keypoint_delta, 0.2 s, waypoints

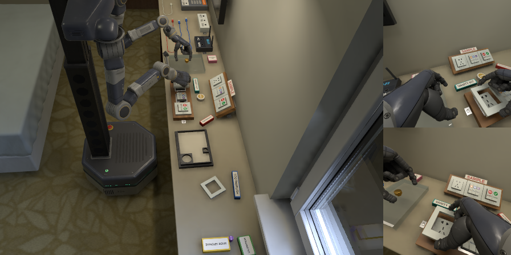R 11 1253 1378, -5 90 44, 100 1 10, 56, tips 16 -1 125, 14 94 126, 6 45 63, -10 43 56, -22 42 51. L 20 1202 1517, 6 85 -53, -99 0 -11, 40, tips 15 -9 125, 15 -84 125, 6 -44 74, -10 -40 66, -21 -39 60. Base. Camera 1327, 4 77 64, 100 -6 0

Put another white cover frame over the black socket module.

R500500500515500502485500499t499518501i502480501m500500500r500499500l501499501 L500500500504500500495500499t500500500i500500500m500500499r500500500l500500500 B500500500
